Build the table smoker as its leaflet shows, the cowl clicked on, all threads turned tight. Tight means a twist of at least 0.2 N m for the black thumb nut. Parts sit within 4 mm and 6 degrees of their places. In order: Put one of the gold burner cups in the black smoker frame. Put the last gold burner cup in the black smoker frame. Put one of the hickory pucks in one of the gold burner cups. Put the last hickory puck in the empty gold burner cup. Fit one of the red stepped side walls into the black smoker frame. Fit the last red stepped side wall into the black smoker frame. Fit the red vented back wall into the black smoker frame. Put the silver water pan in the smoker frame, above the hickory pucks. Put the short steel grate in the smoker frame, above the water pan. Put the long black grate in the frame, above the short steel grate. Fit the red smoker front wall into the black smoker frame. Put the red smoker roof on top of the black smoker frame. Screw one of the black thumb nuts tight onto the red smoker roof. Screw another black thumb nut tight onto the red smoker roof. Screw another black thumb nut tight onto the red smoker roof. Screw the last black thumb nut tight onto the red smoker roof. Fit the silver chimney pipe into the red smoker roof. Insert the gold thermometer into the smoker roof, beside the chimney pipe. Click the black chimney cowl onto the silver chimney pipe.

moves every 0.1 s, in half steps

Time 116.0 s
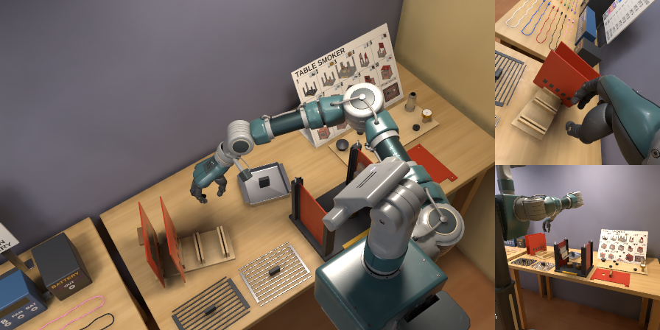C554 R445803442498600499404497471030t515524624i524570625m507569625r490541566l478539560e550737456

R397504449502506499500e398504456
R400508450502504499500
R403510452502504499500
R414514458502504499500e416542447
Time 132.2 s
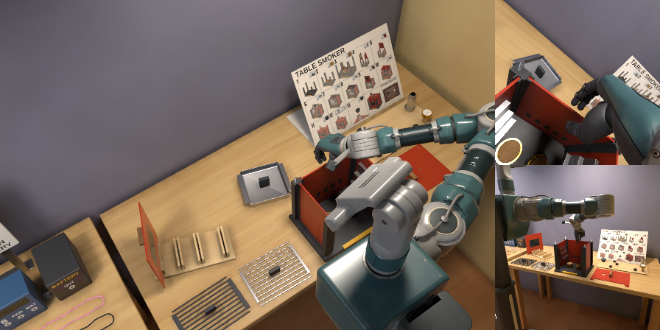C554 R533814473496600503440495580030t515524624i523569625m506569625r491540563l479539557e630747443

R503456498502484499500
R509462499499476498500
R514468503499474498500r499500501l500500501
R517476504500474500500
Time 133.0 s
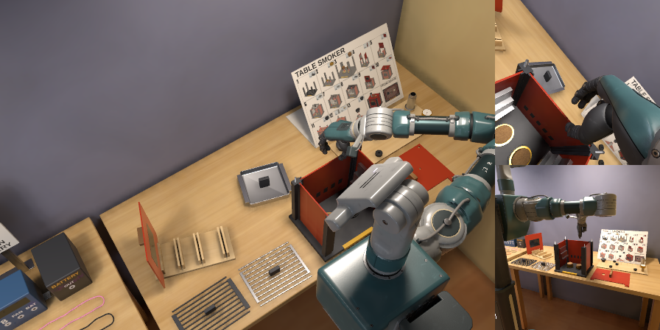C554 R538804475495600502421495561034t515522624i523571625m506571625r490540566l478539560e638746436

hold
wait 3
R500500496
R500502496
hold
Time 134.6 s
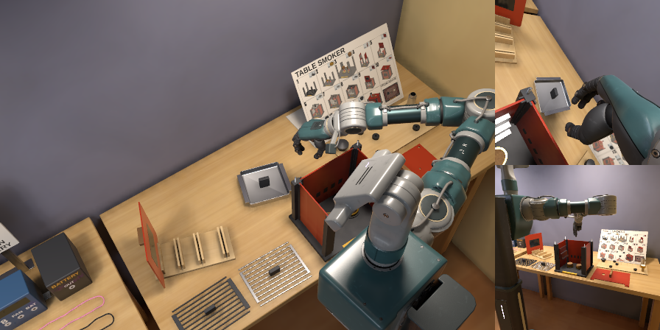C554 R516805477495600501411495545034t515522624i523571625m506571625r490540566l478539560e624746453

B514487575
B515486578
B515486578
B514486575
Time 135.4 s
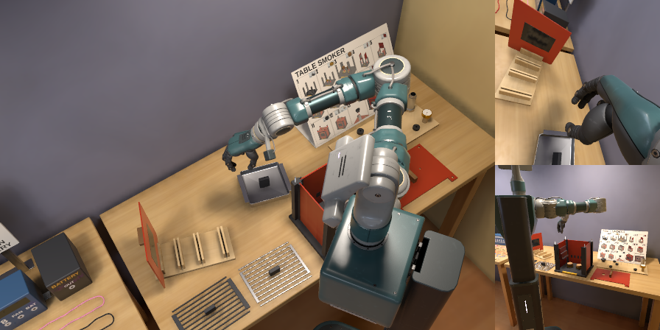C554 R467805468495600499400495506034t515522624i523571625m506571625r490540566l478539560e574746489

B505495527
B503497513
hold
hold
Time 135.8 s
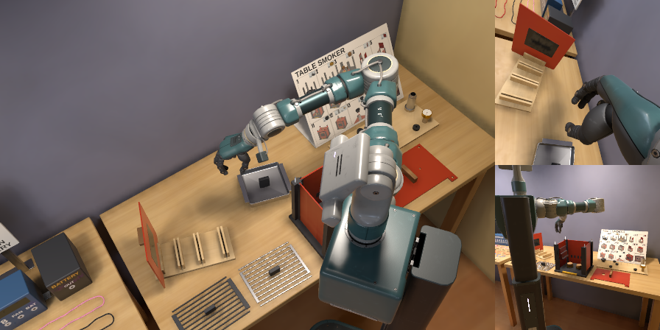C554 R463805466495600499400495503034t515522624i523571625m506571625r490540566l478539560e567746491

hold
hold
R505500504500494500500
R512500511500486500500
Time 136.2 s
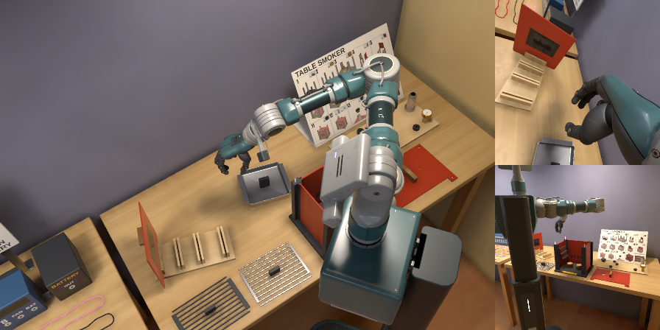C554 R464805467495600499400495500034t515522624i523571625m506571625r490540566l478539560e568746491

R517500520500478500500
R522502524502470499500
R525504529502466499500
R526506533500464500500
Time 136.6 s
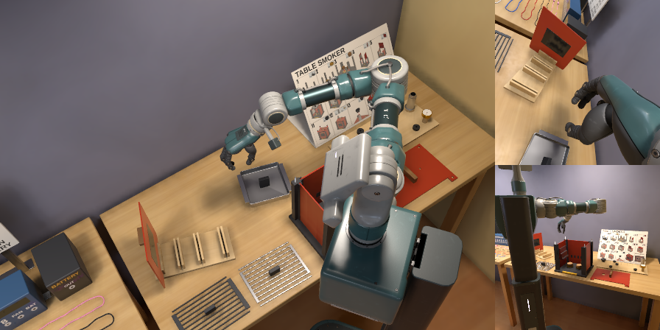C554 R468806473496600498402496478034t515522624i523571625m506571625r490540566l478539560e573748490

R526510533500462500500
R527512531502460499500
R525516529502460499500
R525520529502460499500
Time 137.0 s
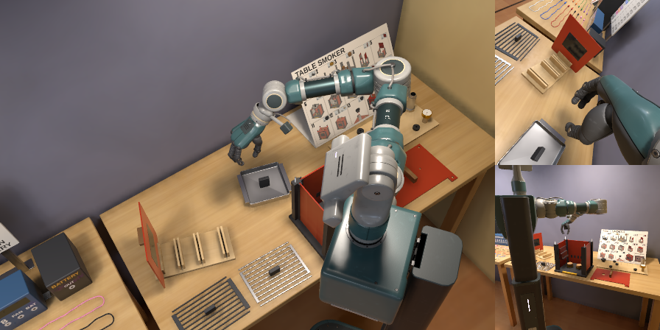C554 R474809480497600497412496452034t515522624i523571625m506571625r490540566l478539560e575748490

R524526527502460499500
R522528524502460499500
R519532523502462499500
R518534521502462499500
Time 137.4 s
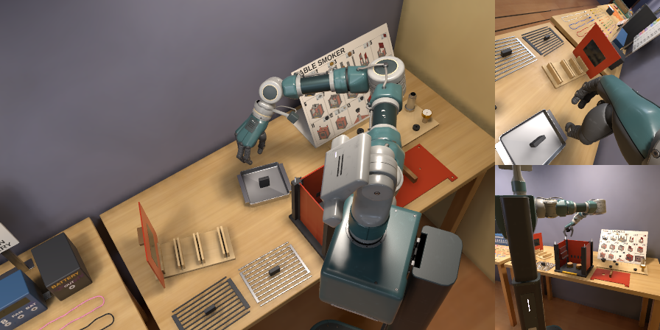C554 R478815485498600498429497430034t515522624i523571625m506571625r490540566l478539560e571749491

R516536518502460499500
R515536516502460499500
R513538513502462499500e458500508
R512540511502462499500e458500508
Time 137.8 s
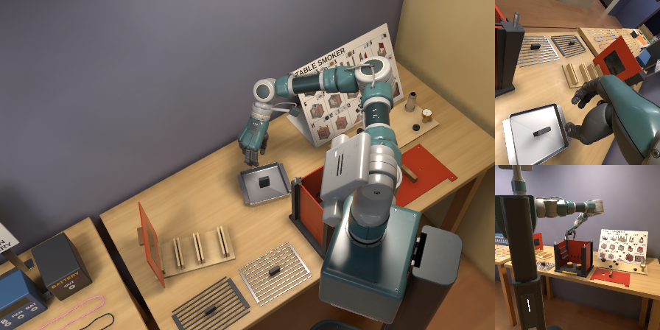C554 R481823489500600498452498413034t515522624i523571625m506571625r490540566l478539560e564749492

R511542510503462501500e454504506
R510544508503462501500e453508504
R509544506502460499500
R507544503502460499500
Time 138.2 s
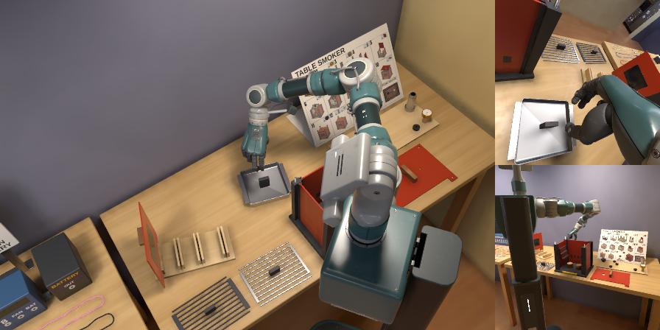C554 R483833491500600499478499402034t515522624i523571625m506571625r490540566l478539560e554750493

R506544501502462499500
R506544501503462501500
R506542501501462502500
R502542499501464502500
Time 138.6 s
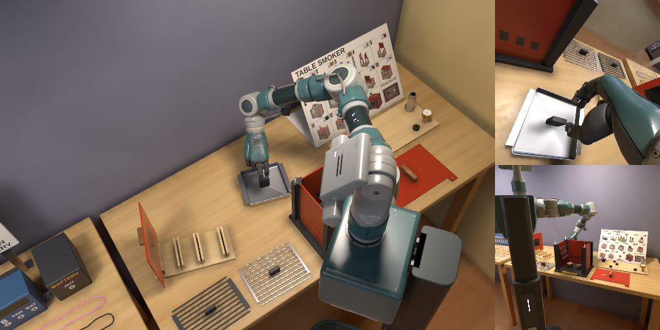C554 R484842492500600499506499400034t515522624i523571625m506571625r490540566l478539560e545754492

R501536497502468499500
R501530497502472499500
R503522498502480499500e472506494
R503514498501488502500
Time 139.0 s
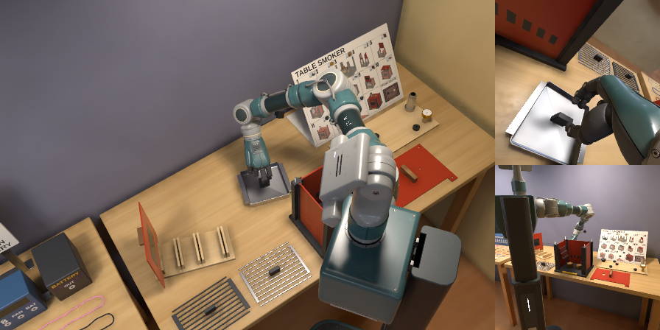C554 R484848492500600500523500403034t515522624i523571625m506571625r490540566l478539560e538757491

R502504499501494502500
hold
R501498497
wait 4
R502496499
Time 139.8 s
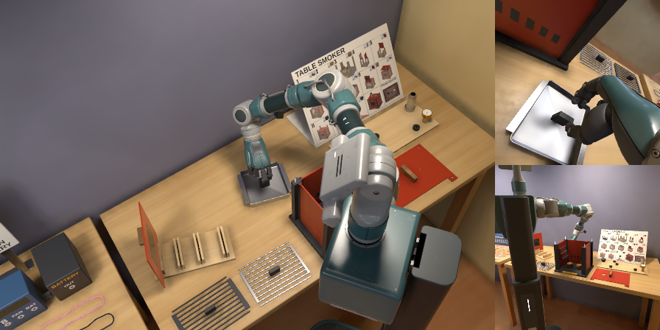C554 R484849493500600500525500403034t515522624i523571625m506571625r490540566l478539560e537757491

hold
hold
hold
R501514497
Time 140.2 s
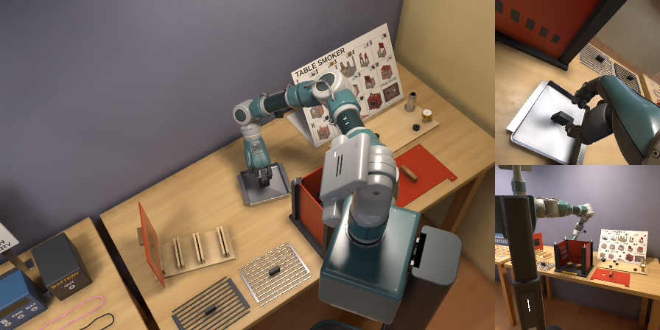C554 R484849493500600500525500403034t515522624i523571625m506571625r490540566l478539560e537757491

R498530497
R496542498
R498546497
R501540497
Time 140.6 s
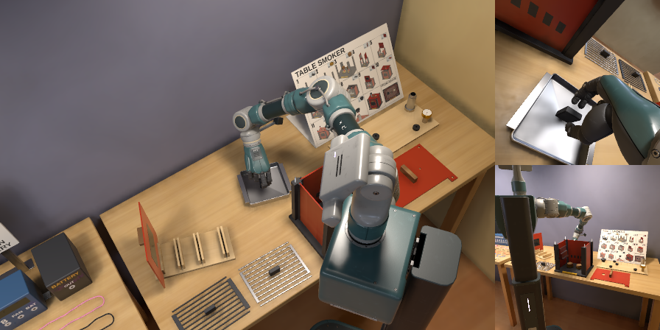C554 R483858493500600500525500403034t515522624i523571625m506571625r490540566l478539560e533762490

R502530496
R501514497
hold
hold
hold
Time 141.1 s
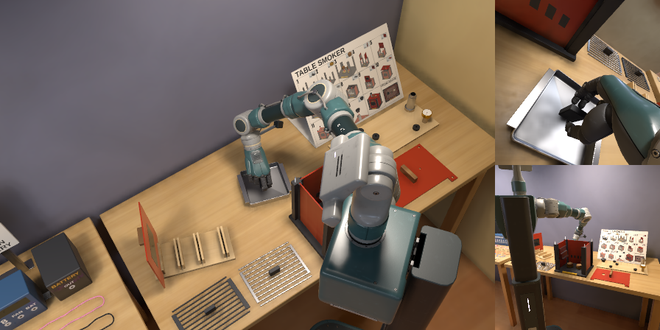C554 R483861493500600500525500403034t515522624i523571625m506571625r490540566l478539560e532764489

Rt500504500i500496500m500495500
hold
Ri500495500m500495500
Rt500503500i500495500m500495500
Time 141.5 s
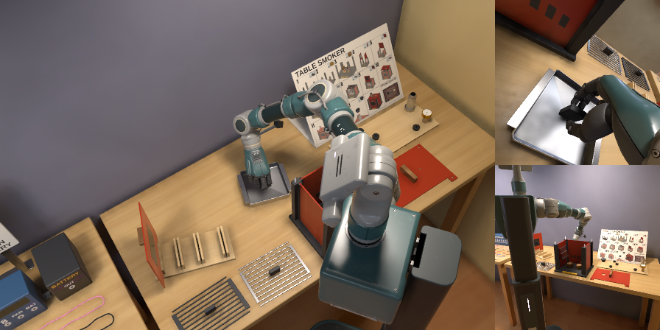C554 R483861493500600500525500403025t515526624i523566625m506566625r490540566l478539560e532764489

Rt500503500i500495500m500495500
Rt500503500i500495500m500495500
Rt500503500i500495500m500495500
Rt500503500i500495500m500495500
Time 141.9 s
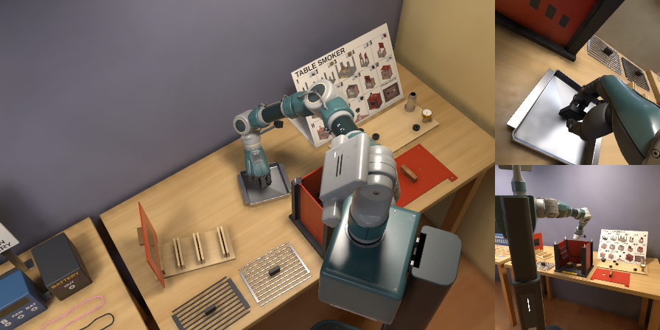C554 R483861493500600500525500403016t515529624i523560625m506560626r490540566l478539560e532764489

Rt500504500i500495500m500495500
Ri500495500m500500499
Rt499504501i500494500
Rt499500500i500499499m500499499
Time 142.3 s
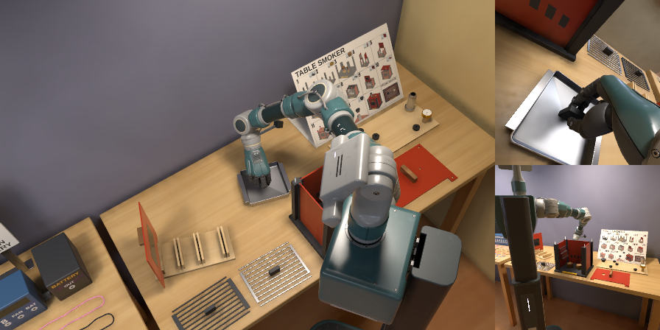C554 R483861493500600500525500403010t515532625i524557626m506559625r490540566l478539560e532764489

Rt501514495i498492496m500491497r500500499l500500499
Rt504529487i497485493m499484493r500500497l501500497
Rt506539479i496480490m499481490
Rt505537480r500500497l501501497
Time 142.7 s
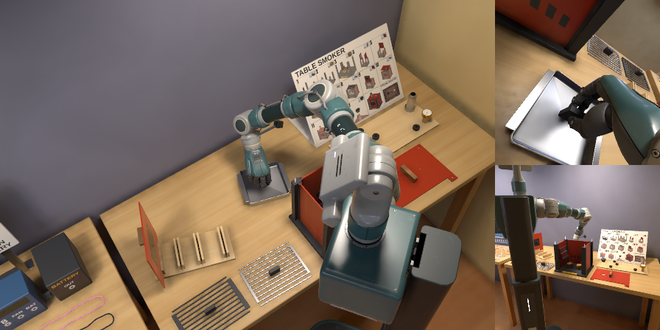C554 R483861493500600500525500403006t515535624i523555625m505555624r490540563l479539557e532764489

Rt505537480i496480491m499482490r500500497l501501497
hold
Ri498479490r500501497l500500498
hold
Ri499479490m497482490r500501497l500500498
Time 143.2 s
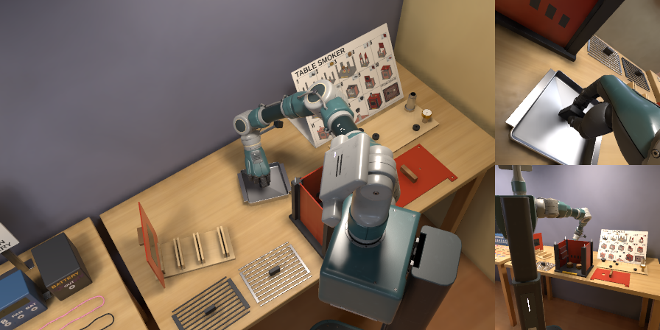C554 R483861493500600500525500403006t516535624i521556625m507555624r490541559l479540554e532764489

Rl502498500
hold
hold
hold
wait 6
